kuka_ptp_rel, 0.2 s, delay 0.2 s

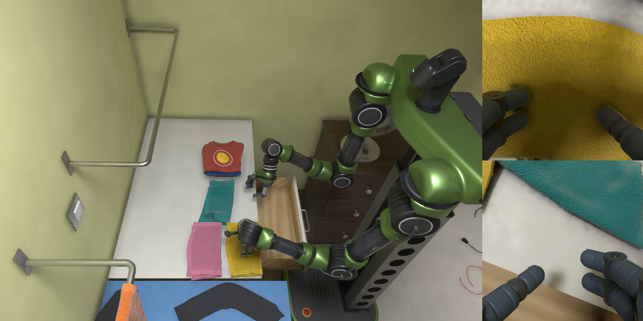R joints 7 -7 124 37 -113 61, 462 -200 866, 44 0 -90, 45 -86 22, 32, tips 0 -25 145, 12 24 146, -12 24 146. L joints -14 9 98 38 -91 114, 505 44 808, 0 0 -100, 6 -100 0, 59, tips 0 39 145, 12 -38 147, -12 -37 146. Torso joints 597. Base. Camera 596 730 2075, -5 -68 -73, -100 3 5

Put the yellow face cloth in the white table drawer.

R: GRIP(32.3)
L: PTP_REL {A1 -0.02, A2 0.05, A3 -0.13, A4 -0.05, A5 0.09, A6 0.21}
L: GRIP(59.9)
